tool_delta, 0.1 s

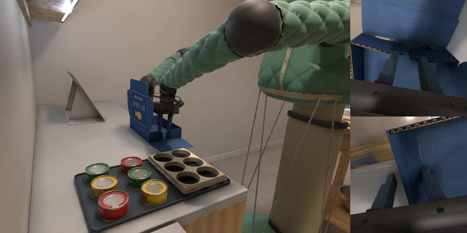R -140 329 1132, 0 100 0, 51 0 -86, 43. L -34 298 924, -5 100 -3, -86 -6 -50, 34. Base. Camera 1204, 1 25 97, 100 -5 0

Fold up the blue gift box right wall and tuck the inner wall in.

R500496502501500500499 L502498510501501500504 B500500500
